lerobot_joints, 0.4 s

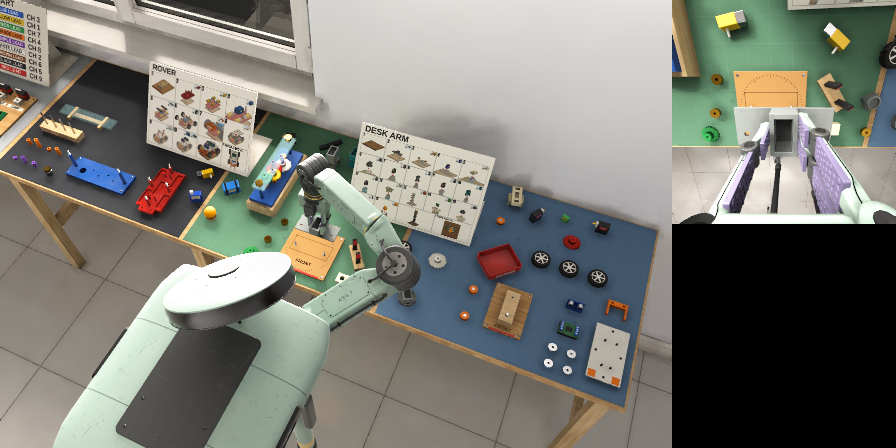R joints 49 110 -80 113 -67 91 65, 649 84 165, -1 1 -100, 1 -100 -1, 31. Torso joints 589. Base. Camera -271 -455 1669, 51 26 -82, 42 -91 -3
{"j1.pos": 49.5, "j2.pos": 110.4, "j3.pos": -79.6, "j4.pos": 112.6, "j5.pos": -66.6, "j6.pos": 90.9, "j7.pos": 64.9, "grip.pos": 26, "t1.pos": 589.3, "forward.pos": 0.0, "left.pos": 0.0, "turn_left.pos": 0.0}

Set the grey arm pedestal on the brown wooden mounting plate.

{"j1.pos": 49.6, "j2.pos": 110.3, "j3.pos": -79.5, "j4.pos": 112.7, "j5.pos": -66.6, "j6.pos": 90.9, "j7.pos": 64.8, "grip.pos": 17, "t1.pos": 589.3, "forward.pos": 3.8, "left.pos": 17.1, "turn_left.pos": 0.6}
